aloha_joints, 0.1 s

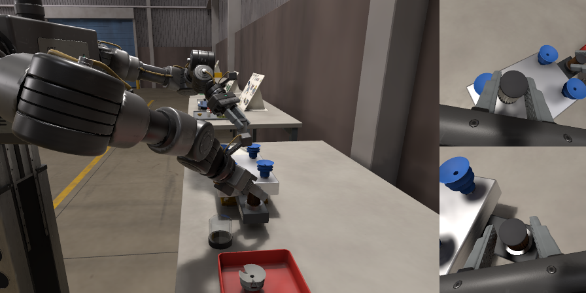R joints 83 33 -108 103 -20 -30 -79, 626 -81 100, 59 49 -64, 64 -77 0, 48. L joints 68 43 -58 122 -70 -37 -62, 588 169 218, 67 -38 -64, -50 -86 -1, 33. Torso joints 755. Camera 603 -762 421, -9 95 -29, 100 9 -1
[1.179, 0.747, -1.006, 2.125, -1.222, -0.650, -1.077, 0.30, 1.444, 0.571, -1.890, 1.800, -0.343, -0.516, -1.377, 0.43, 0.755]

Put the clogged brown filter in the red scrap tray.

[1.180, 0.747, -1.006, 2.126, -1.223, -0.651, -1.075, 0.21, 1.442, 0.576, -1.888, 1.801, -0.336, -0.511, -1.378, 0.07, 0.755]
